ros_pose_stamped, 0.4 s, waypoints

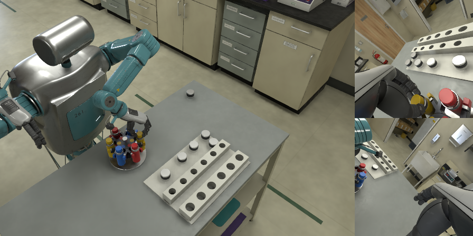R 299 -314 322, 0 0 -100, 100 -1 0, 96, tips 15 -12 123, 21 106 124, 4 106 125. L 457 12 129, 0 0 -100, -64 -77 0, 17, tips 15 -31 124, 22 -62 125, 4 -63 125. Base. Camera 1035 -568 1016, -40 59 -70, 83 56 1
right_pose: {position: {x: 0.2994, y: -0.3140, z: 0.3216}, orientation: {x: 0.711, y: 0.704, z: 0.000, w: 0.002}}
right_gripper: {position: 0.0960}
right_thumb: {thumb_x: 0.0150, thumb_y: -0.0121, thumb_z: 0.1231}
right_index: {index_x: 0.0212, index_y: 0.1057, index_z: 0.1242}
right_middle: {middle_x: 0.0040, middle_y: 0.1063, middle_z: 0.1253}
left_pose: {position: {x: 0.4570, y: 0.0118, z: 0.1293}, orientation: {x: -0.941, y: 0.338, z: 0.001, w: 0.002}}
left_gripper: {position: 0.0169}
left_thumb: {thumb_x: 0.0150, thumb_y: -0.0309, thumb_z: 0.1238}
left_index: {index_x: 0.0216, index_y: -0.0623, index_z: 0.1250}
left_middle: {middle_x: 0.0043, middle_y: -0.0634, middle_z: 0.1249}
base: {forward: 0.0000, left: 0.0000, turn_left: 0.000}

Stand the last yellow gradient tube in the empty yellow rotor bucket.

right_pose: {position: {x: 0.2994, y: -0.3136, z: 0.3218}, orientation: {x: 0.707, y: 0.707, z: 0.000, w: 0.000}}
right_thumb: {thumb_x: 0.0150, thumb_y: -0.0120, thumb_z: 0.1231}
right_index: {index_x: 0.0212, index_y: 0.1056, index_z: 0.1243}
left_pose: {position: {x: 0.4571, y: 0.0118, z: 0.1296}, orientation: {x: -0.943, y: 0.333, z: -0.002, w: 0.000}}
left_gripper: {position: 0.0217}
left_thumb: {thumb_x: 0.0147, thumb_y: -0.0284, thumb_z: 0.1242}
left_index: {index_x: 0.0215, index_y: -0.0642, index_z: 0.1253}
left_middle: {middle_x: 0.0041, middle_y: -0.0663, middle_z: 0.1252}
base: {forward: 0.0002, left: -0.0001, turn_left: 0.000}
